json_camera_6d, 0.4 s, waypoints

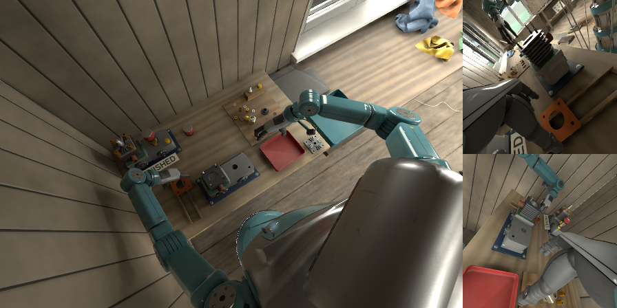R 164 -75 897, 3 34 94, -99 14 -2, 90, tips 15 -6 124, 21 99 125, 4 100 125. L -238 120 950, 4 34 94, -86 49 -14, 67, tips 15 9 124, 15 -102 125, 7 -44 74. Base. Camera 993, -3 -35 -94
{"right": {"position": [0.164, -0.075, 0.897], "rotation": [0.134, 0.929, -0.344, -0.991, 0.136, -0.020], "gripper": 0.090, "thumb": [0.015, -0.006, 0.124], "index": [0.021, 0.099, 0.125], "middle": [0.004, 0.100, 0.125]}, "left": {"position": [-0.238, 0.120, 0.950], "rotation": [0.510, 0.801, -0.313, -0.859, 0.492, -0.141], "gripper": 0.067, "thumb": [0.015, 0.009, 0.124], "index": [0.015, -0.102, 0.125], "middle": [0.007, -0.044, 0.074]}, "base": [0.000, 0.000, 0.000]}

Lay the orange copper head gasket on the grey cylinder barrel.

{"right": {"position": [0.164, -0.075, 0.897], "rotation": [0.134, 0.930, -0.343, -0.991, 0.136, -0.020], "gripper": 0.091, "thumb": [0.015, -0.006, 0.125], "index": [0.021, 0.099, 0.125], "middle": [0.004, 0.100, 0.126]}, "left": {"position": [-0.236, 0.123, 0.961], "rotation": [0.511, 0.802, -0.310, -0.859, 0.492, -0.143], "gripper": 0.070, "thumb": [0.015, 0.012, 0.123], "index": [0.015, -0.105, 0.124], "middle": [0.007, -0.044, 0.073]}, "base": [0.000, 0.000, 0.000]}
